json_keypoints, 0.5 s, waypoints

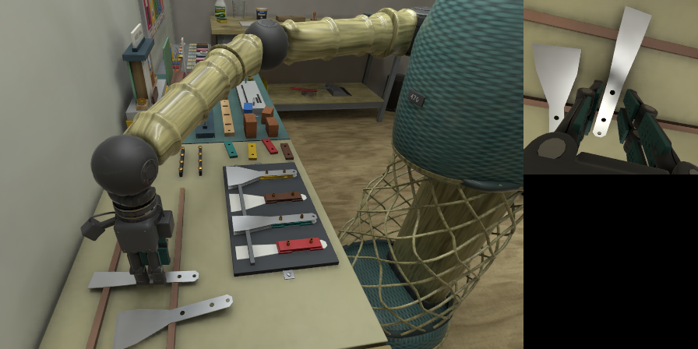R 876 251 46, 1 0 -100, -16 -99 0, 32. Base. Camera 778 635 523, -21 -78 -59, -97 23 4
{"arm": {"points": [875.4, 251.1, 165.8, 880.3, 276.3, 45.7, 872.0, 224.8, 45.8]}, "base": [0.0, 0.0, 0.000]}

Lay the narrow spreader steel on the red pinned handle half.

{"arm": {"points": [876.7, 250.9, 145.2, 880.2, 268.0, 25.2, 874.4, 232.7, 25.3]}}
